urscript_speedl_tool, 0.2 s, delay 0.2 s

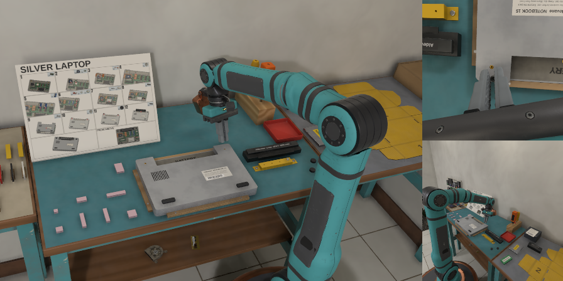R 140 924 1199, 22 94 -27, -79 1 -61, 8. Camera 994, 7 62 79, 99 -11 0

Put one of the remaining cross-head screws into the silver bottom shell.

speedl(in_tool([0.003, -0.003, 0.012, 0.00, 0.00, 0.00]), a=5)
rq_move(255)
